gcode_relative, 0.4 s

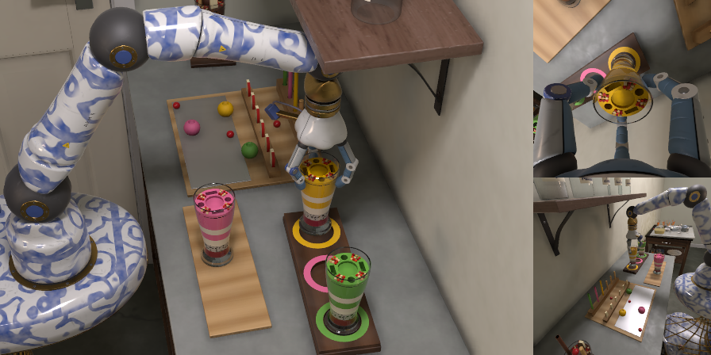R 548 -28 1012, -1 0 -100, 90 43 -1, 62, tips 0 -38 146, 35 20 146, -35 20 146. Base. Camera 205 -1151 2053, 16 73 -67, 98 -21 0

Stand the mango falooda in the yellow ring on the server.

G91 G1 X2.6 Y2.2 Z-11.6 A0.0 B0.0 C0.0 S47.6
